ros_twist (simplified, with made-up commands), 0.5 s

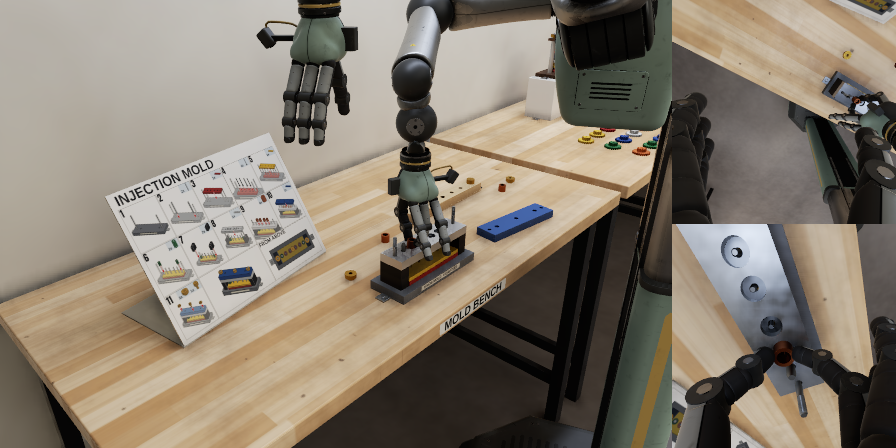R 361 115 108, -1 6 -100, -76 65 5, 14, tips 0 -17 145, 23 81 144, 0 14 146, -23 87 141. L 438 349 413, 0 0 -100, 0 -100 0, 126, tips 0 76 145, 23 -74 147, 0 -74 147, -23 -74 147. Base. Camera 92 1113 655, 36 -82 -45, -92 -38 -4

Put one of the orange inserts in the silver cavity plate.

right_twist: {linear: {x: 0.002, y: 0.002, z: -0.004}, angular: {x: 0.00, y: 0.00, z: 0.00}}
right_gripper: {position: 0.000}
right_thumb: {thumb_x: 0.000, thumb_y: -0.007, thumb_z: 0.003}
right_index: {index_x: 0.000, index_y: -0.002, index_z: 0.000}
right_middle: {middle_x: 0.000, middle_y: 0.011, middle_z: 0.005}
right_ring: {ring_x: 0.000, ring_y: 0.000, ring_z: 0.000}
left_twist: {linear: {x: 0.000, y: 0.001, z: 0.000}, angular: {x: 0.00, y: 0.00, z: 0.00}}
left_gripper: {position: 0.126}
left_thumb: {thumb_x: 0.000, thumb_y: 0.000, thumb_z: 0.000}
left_index: {index_x: 0.000, index_y: 0.000, index_z: 0.000}
left_middle: {middle_x: 0.000, middle_y: 0.000, middle_z: 0.000}
left_ring: {ring_x: 0.000, ring_y: 0.000, ring_z: 0.000}
cmd_vel: {linear: {x: 0.000, y: 0.000}, angular: {z: 0.000}}
